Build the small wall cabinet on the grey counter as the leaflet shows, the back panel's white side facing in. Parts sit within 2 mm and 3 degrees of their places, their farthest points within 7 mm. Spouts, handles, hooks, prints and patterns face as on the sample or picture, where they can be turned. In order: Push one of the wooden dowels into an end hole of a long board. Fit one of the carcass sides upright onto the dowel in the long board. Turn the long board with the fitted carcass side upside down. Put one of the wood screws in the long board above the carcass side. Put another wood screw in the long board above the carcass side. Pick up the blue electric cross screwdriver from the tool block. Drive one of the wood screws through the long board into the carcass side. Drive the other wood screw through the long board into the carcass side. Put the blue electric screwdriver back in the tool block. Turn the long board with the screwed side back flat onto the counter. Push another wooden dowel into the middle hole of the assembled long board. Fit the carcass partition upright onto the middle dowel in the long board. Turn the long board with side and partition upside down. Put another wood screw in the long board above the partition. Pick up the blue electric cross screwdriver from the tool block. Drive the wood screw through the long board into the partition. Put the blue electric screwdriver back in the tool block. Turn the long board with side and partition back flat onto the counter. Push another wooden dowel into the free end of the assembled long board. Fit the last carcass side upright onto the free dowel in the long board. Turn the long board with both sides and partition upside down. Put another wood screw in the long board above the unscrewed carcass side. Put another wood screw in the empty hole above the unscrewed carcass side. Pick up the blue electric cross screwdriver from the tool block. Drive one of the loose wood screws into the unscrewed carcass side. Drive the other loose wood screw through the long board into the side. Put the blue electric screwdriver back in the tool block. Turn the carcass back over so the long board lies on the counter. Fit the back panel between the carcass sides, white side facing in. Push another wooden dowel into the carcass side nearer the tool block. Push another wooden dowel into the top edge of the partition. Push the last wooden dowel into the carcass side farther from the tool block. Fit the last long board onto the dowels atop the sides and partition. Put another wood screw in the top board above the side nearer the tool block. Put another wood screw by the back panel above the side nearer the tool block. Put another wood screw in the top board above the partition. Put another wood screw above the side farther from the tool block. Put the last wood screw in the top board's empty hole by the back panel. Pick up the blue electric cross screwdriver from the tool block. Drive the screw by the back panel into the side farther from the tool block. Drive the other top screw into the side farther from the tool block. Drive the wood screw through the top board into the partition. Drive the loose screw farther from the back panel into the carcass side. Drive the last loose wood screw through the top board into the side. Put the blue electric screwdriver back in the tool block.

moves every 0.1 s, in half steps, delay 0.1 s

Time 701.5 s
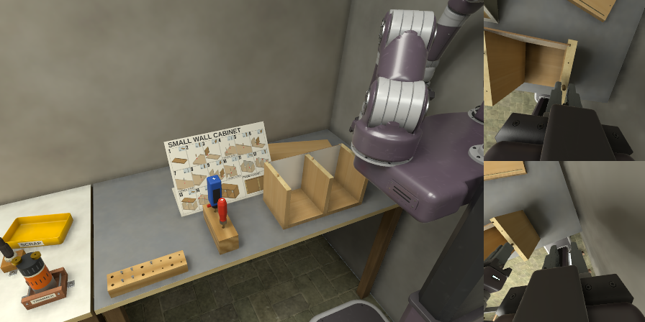C535 R654635509500600500599500517026e658518475 L609660496494599514593500537014e600542456

hold
hold
hold
hold
L499506496
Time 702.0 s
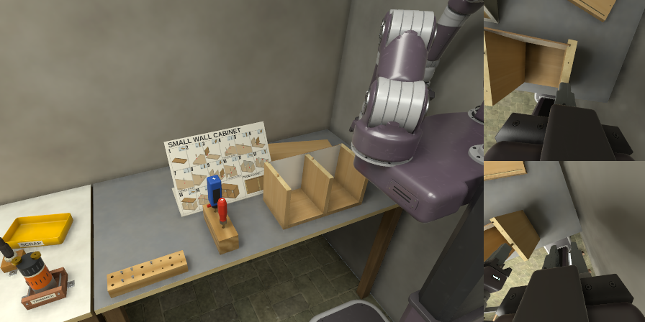C535 R654635509500600500599500517026e658518475 L609660496494599514593500537000e600542456

L499514496
L499518496
L497520497
L497528497
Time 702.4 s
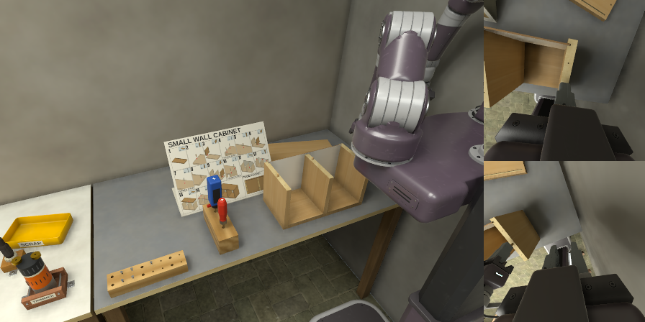C535 R654635509500600500599500517026e658518475 L609662496494599515593500537000e600543456

L497532495
L497530495
L497530495
L497528495
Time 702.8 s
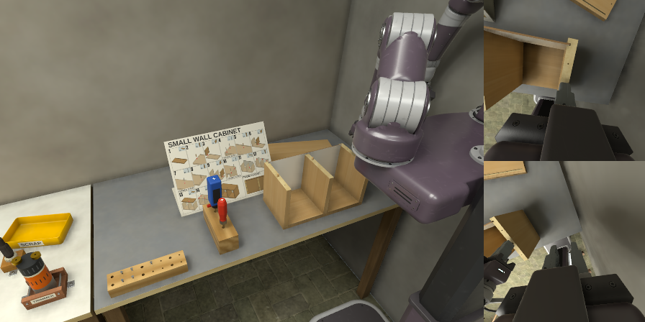C535 R654635509500600500599500517026e658518475 L609663497494599515593500537000e600545457

L495524495
L495516495
L494508493
L495506495
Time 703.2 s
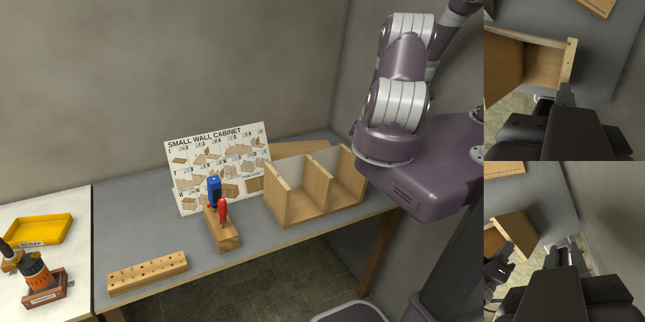C535 R655635509500600500599500517026e658518475 L609663496494599514593500538000e600545457

hold
hold
L495496495
L495486495
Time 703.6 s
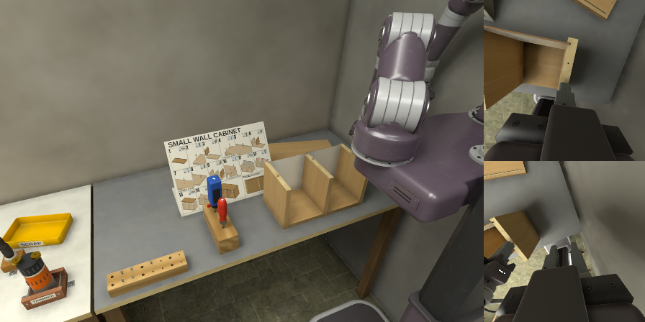C535 R654635509500600500599500517026e658518475 L609663496494599514593500537000e600545457

L498466499
L499454496
L501456496
L501468496
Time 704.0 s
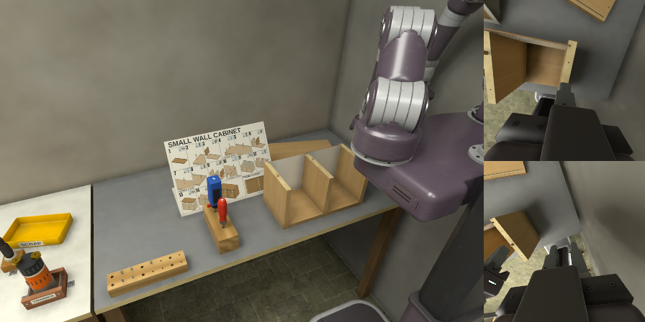C535 R654635509500600500599500517026e658518475 L609656496494599514593500537000e600540455

L500482498
hold
hold
hold
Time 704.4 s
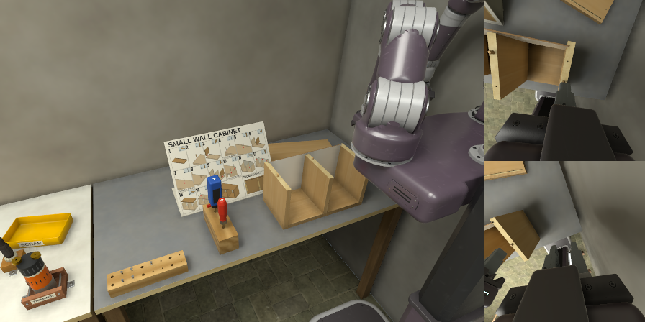C535 R654635509500600500599500517026e658518475 L609653496494599514593500537000e599536454

hold
B506500500
B517501500
L496500501 B529502500
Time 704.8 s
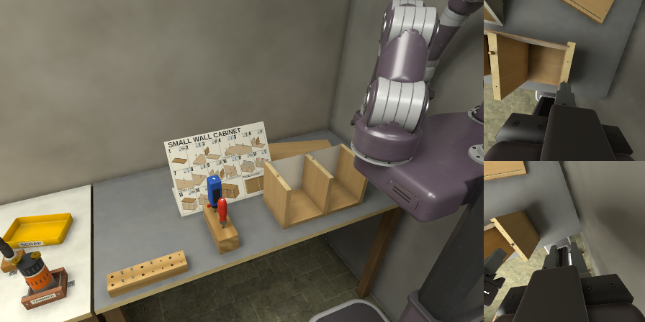C535 R654635510500600500599500517026e658518476 L608653497494599515593500537000e599536455

B538503500
B547504500
B554504500
B556504500
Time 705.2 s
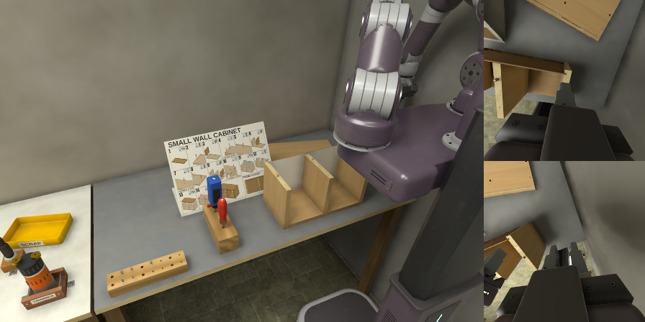C535 R646635527500600500599500517026e651518490 L600653514494599514593500538000e592536469

B556505500
B555505500
B550504500
B542503501
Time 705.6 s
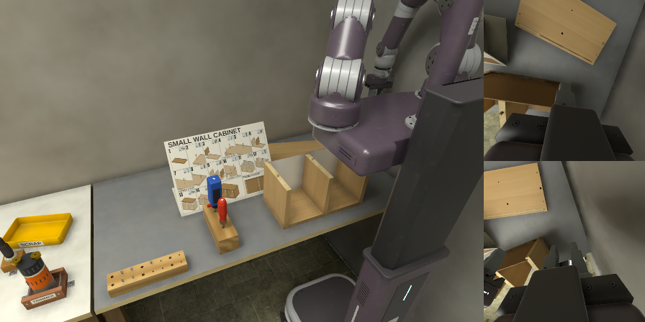C535 R635635549500600500599500517026e640518512 L589653536494599514593500537000e581536491

B533502501
B523502500
B511501500
hold
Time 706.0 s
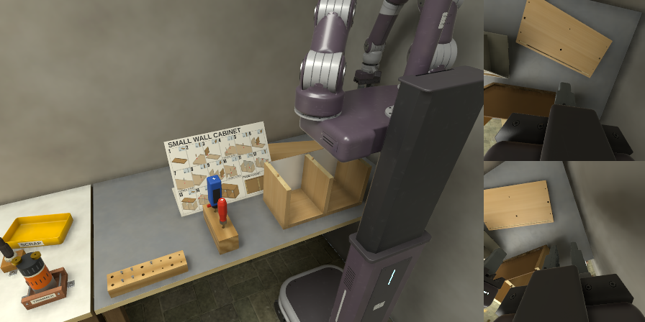C535 R629635561500600500599500517026e634517525 L583653548494599514593500538000e575536505

hold
hold
hold
hold
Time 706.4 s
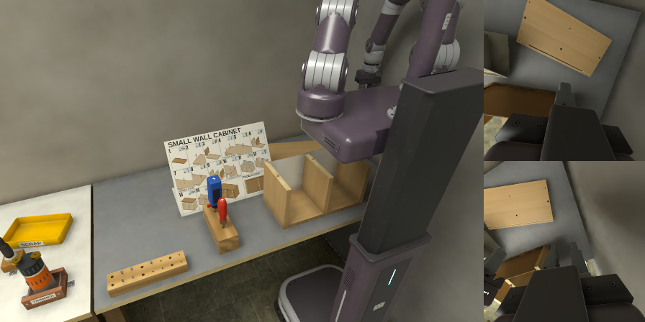C535 R630635560500600500599500517026e634518526 L584653547494599514593500538000e575536505

hold
hold
hold
hold
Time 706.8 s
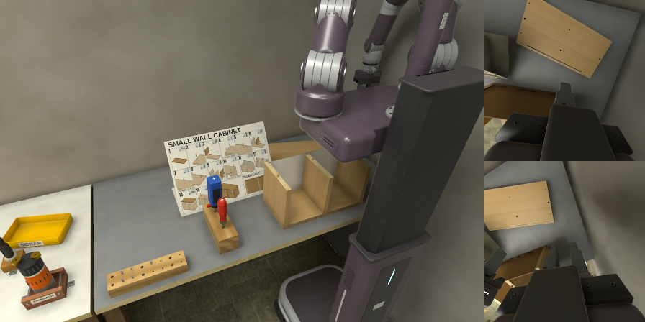C535 R629635561500600500599500517026e633518526 L583653548494599514593500538000e574536505

hold
R498506499e500508502 L498506499e500508502
R498520499e500522502 L498520499e500522502
R498534499e500536502 L498534499e500536500
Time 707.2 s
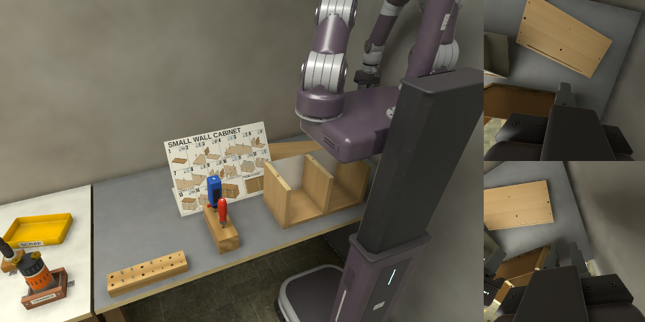C535 R629636560500600500599500517026e633518526 L584654547494599514593500538000e574537506

R500540498e500542502 L500542498e500544500
R499540496e500542500 L499540496e500544500
R499528496e501534496 L499528496e500532498
R499512496 L499512496
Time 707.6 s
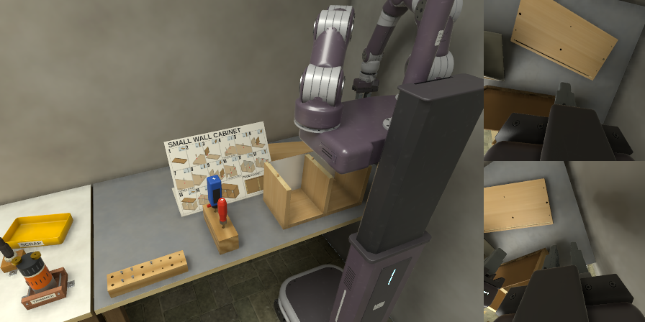C535 R629645561500600500599500517026e633527527 L584663547494599514593500538000e574545506

hold
hold
hold
hold
R496512507500500500474 L485500506
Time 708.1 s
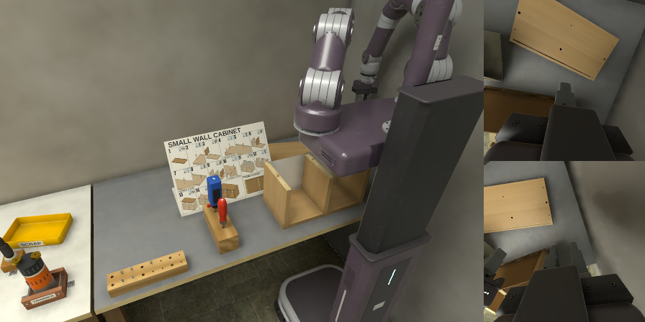C535 R629646560500600500599500517026e633529526 L584664547494599514593500538000e574547505

R491528521 L467502515
R486548541 L441504527
R479566557502502501500 L417502539
R474584570505506505500 L401504548
